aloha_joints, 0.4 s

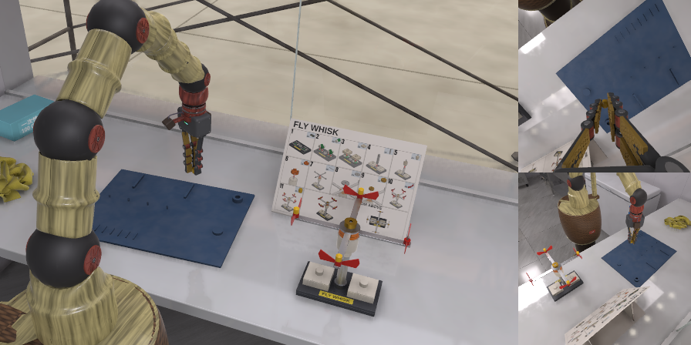R joints -4 18 27 86 1 49 31, 633 46 214, 0 1 -100, 46 89 1, 12. Torso joints 261. Base. Camera -560 -587 1094, 78 29 -55, 37 -93 4
[-0.070, 0.315, 0.472, 1.496, 0.014, 0.848, 0.534, 0.09, 0.261, 0.000, 0.000, 0.000]

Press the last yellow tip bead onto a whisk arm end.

[0.096, 0.268, 0.464, 1.523, -0.004, 0.879, 0.289, 0.05, 0.261, 0.000, 0.000, 0.000]
